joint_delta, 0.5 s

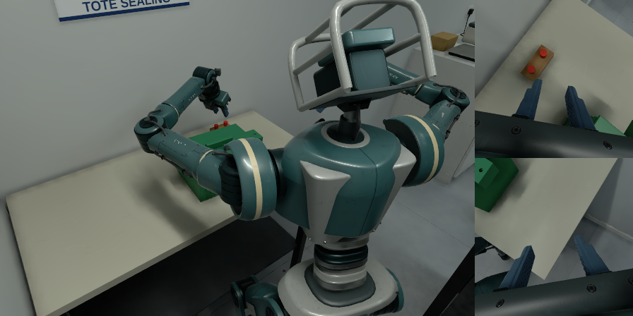R joints 94 63 -79 105 -73 76 -20, 479 -219 198, 22 45 -87, 89 -46 -1, 60. L joints 85 35 -76 81 -95 70 -4, 612 126 144, 35 -37 -86, -74 -68 -1, 36. Torso joints 313. Base. Camera -469 404 763, 76 -25 -60, -29 -96 3

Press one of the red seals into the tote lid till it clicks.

L474416478376439434537500 B500500500
